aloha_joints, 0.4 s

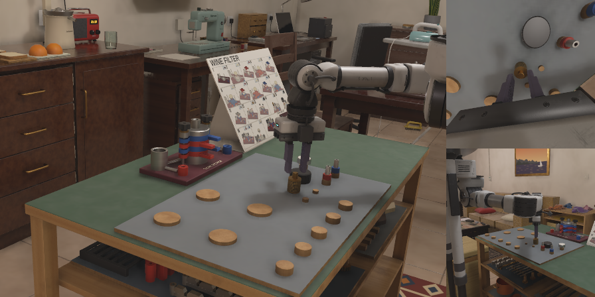R joints 77 87 -92 129 -94 90 87, 603 -77 73, 0 0 -100, -57 -82 1, 28. Torso joints 597. Base. Camera -31 969 497, 61 -73 -31, -76 -65 6
[1.336, 1.520, -1.610, 2.256, -1.635, 1.578, 1.524, 0.26, 0.597, 0.000, 0.000, 0.000]

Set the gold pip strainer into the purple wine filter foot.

[1.339, 1.500, -1.635, 2.257, -1.667, 1.572, 1.524, 0.26, 0.600, 0.000, 0.000, 0.000]
